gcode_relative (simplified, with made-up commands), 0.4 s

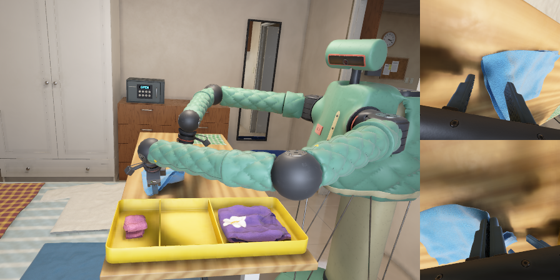R 772 6 93, 11 0 -99, -1 100 0, 3. L 876 61 51, -7 -52 -85, 6 -86 51, 48. Base. Camera 862 1107 546, -17 -95 -28, -98 16 7

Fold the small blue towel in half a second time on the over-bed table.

T1 G91 G1 X-3.8 Y7.0 Z-25.2 A-0.2 B1.4 C0.0 S4.2
T2 G91 G1 X9.7 Y-3.1 Z14.8 A10.0 B-0.3 C-0.6 S48.0
